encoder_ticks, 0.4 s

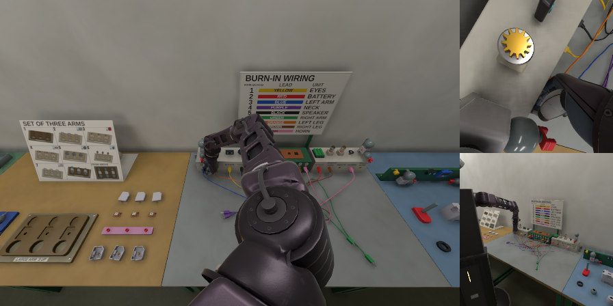R joints 62 61 -107 54 -62 44 -36, 462 -462 50, 67 27 -69, -69 -14 -71, 4, tips 11 32 104, 21 48 106, 4 49 106, -8 37 47, -18 35 43. Torso joints 751. Base. Head -60 46. Camera 89 -70 713, 35 -60 -72, -87 -50 0
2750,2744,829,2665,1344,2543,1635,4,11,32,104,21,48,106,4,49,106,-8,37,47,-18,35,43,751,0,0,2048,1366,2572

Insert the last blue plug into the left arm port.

2761,2763,812,2715,1312,2517,1679,0,19,68,81,14,23,94,4,29,94,-8,37,47,-18,35,43,751,0,0,2048,1368,2573
